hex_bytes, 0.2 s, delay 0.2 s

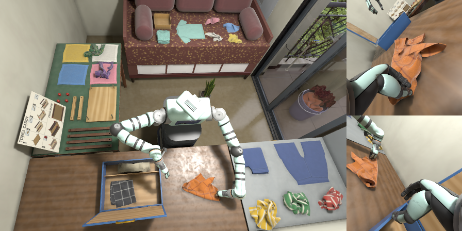R 69 1362 248, 9 98 -15, 50 -18 -84, 40, tips 12 13 104, 18 66 106, 3 66 105. L 500 1566 132, -2 100 0, 100 2 9, 0, tips 12 -31 106, 18 -45 106, 3 -42 106. Base. Camera 1580, 8 89 45, 100 -9 0

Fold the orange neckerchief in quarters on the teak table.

7FE8038038008008007EF8008008008008008008008008008017FA7FA800800800FE480775F7D47FC8217F280882D7E4800800800
